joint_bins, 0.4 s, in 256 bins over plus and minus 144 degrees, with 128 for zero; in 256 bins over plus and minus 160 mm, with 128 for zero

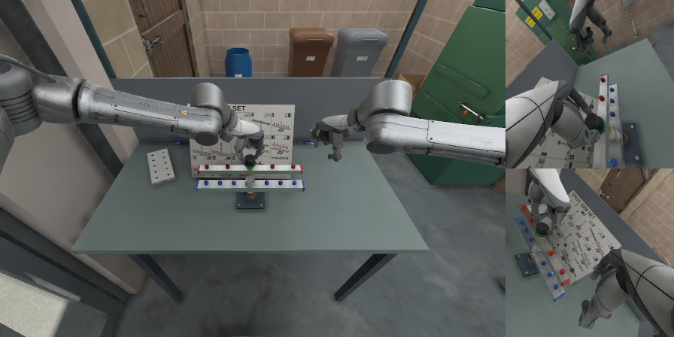R joints 64 73 -65 126 60 -57 48, 620 -222 243, 0 0 -100, 89 46 0, 28, tips 15 20 122, 17 82 123, 6 47 80, -11 43 71. L joints 91 48 -94 110 74 -36 30, 634 0 210, 0 1 -100, -49 87 1, 17, tips 15 -27 134, 17 -72 135, 7 -49 68, -11 -46 60. Torso joints 773. Base. Head -1 45. Camera 138 -2 655, 71 -1 -71, -1 -100 0

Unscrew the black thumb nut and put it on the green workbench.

128 128 128 128 128 128 128 70 128 128 128 128 128 128 128 128 128 128 128 128 126 124 131 132 109 102 174 4 129 128 129 128 128 128 128 128 128 128 128 128 125 128 128 128 128 128
